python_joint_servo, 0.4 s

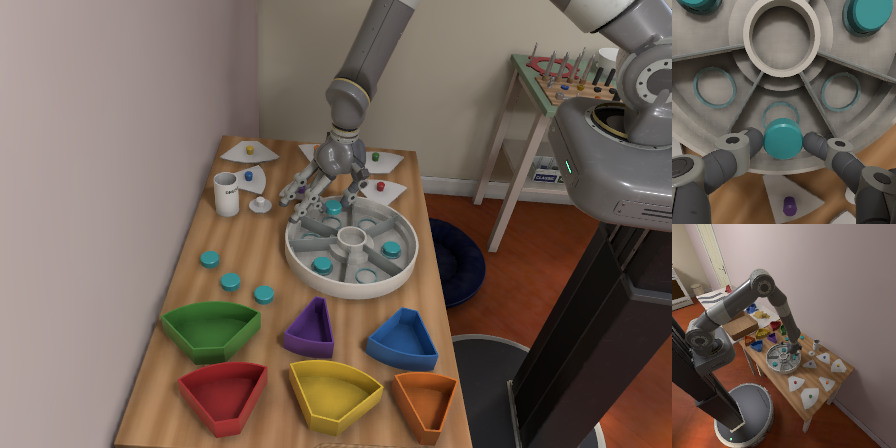R joints 16 55 2 107 -3 19 -54, 553 -113 75, 4 3 -100, 84 55 5, 37, tips 0 -32 176, 30 112 167, 0 28 178, -30 112 166. Torso joints 917. Camera 493 829 812, 4 -76 -65, -99 -13 9
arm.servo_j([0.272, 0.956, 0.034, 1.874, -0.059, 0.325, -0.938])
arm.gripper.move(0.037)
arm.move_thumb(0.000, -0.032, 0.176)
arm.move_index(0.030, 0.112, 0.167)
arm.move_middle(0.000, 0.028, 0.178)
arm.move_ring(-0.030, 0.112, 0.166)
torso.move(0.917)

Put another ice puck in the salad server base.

arm.servo_j([0.272, 1.014, 0.034, 1.847, -0.051, 0.285, -0.925])
arm.gripper.move(0.022)
arm.move_thumb(0.000, -0.030, 0.176)
arm.move_middle(0.000, 0.026, 0.178)
